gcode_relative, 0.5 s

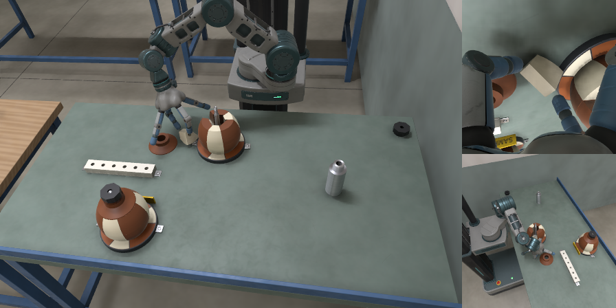R 369 -233 902, 23 30 -93, 57 73 38, 65, tips 0 -42 157, 124 0 138, 0 42 157, -124 0 138. Base. Camera 1253 166 1785, -65 -17 -74, -16 98 -9

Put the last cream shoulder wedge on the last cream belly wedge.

G91 G1 X3.8 Y4.8 Z-15.5 A0.0 B0.0 C0.0 S65.3
